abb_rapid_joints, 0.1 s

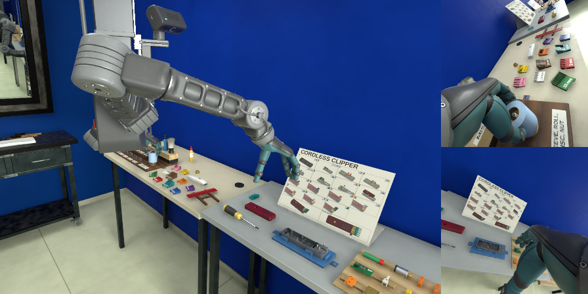R joints 38 126 -49 124 106 -34 8, 392 -509 1217, 0 0 -100, 100 0 0, 96, tips 15 -12 123, 21 106 124, 4 106 125, -13 107 122. L joints -35 24 59 100 77 -86 -73, 205 599 949, -1 0 -100, -87 49 1, 49, tips 16 -15 124, 23 -80 126, 6 -80 125, -10 -43 56. Torso joints 497. Base. Camera -50 -1126 1534, 38 88 -30, 92 -39 3
T_ROB_R: MoveAbsJ [37.6,126.0,-49.2,123.9,105.8,-33.8,8.3], vmax, fine, tool0;
T_ROB_R: g_MoveTo 96.0;
T_ROB_R: Set_thumb [14.9,-12.0,123.1];
T_ROB_R: Set_index [21.1,105.7,124.2];
T_ROB_R: Set_middle [3.9,106.3,125.3];
T_ROB_R: Set_ring [-12.5,106.7,121.6];
T_ROB_L: MoveAbsJ [-35.3,23.7,58.7,100.4,77.0,-86.3,-72.9], vmax, fine, tool0;
T_ROB_L: g_MoveTo 49.2;
T_ROB_L: Set_thumb [15.7,-15.5,124.2];
T_ROB_L: Set_index [23.3,-79.6,125.6];
T_ROB_L: Set_middle [6.2,-79.7,125.5];
T_ROB_L: Set_ring [-9.9,-42.9,55.6];
Set_torso [496.7];
Set_base [0.0,0.0,0.0];

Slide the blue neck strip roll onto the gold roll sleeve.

T_ROB_L: MoveAbsJ [-35.1,23.5,58.2,99.8,76.8,-85.7,-73.5], vmax, fine, tool0;
T_ROB_L: g_MoveTo 34.3;
T_ROB_L: Set_thumb [15.9,-23.5,123.4];
T_ROB_L: Set_index [23.4,-76.0,124.6];
T_ROB_L: Set_middle [6.2,-76.5,125.0];
T_ROB_L: Set_ring [-9.9,-42.9,55.5];
Set_base [0.1,-0.1,0.0];
